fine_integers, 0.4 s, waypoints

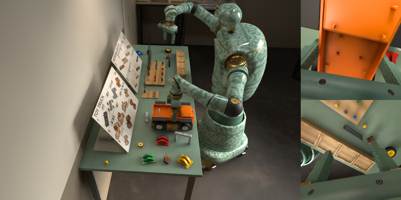R 483 -235 222, 1 -1 -100, 73 -68 1, 71. L 431 406 104, 0 0 -100, -2 100 0, 103. Base. Camera 486 1338 1017, 6 -75 -66, -100 -8 0
48319,-23496,22210,28753,12447,103,7072,43104,40590,10362,-266,31378,-31,10335,0,0,0

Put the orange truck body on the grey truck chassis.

48319,-23511,22203,28754,12447,104,7072,43108,40614,9190,-272,31409,-232,9332,-6,-9,-3
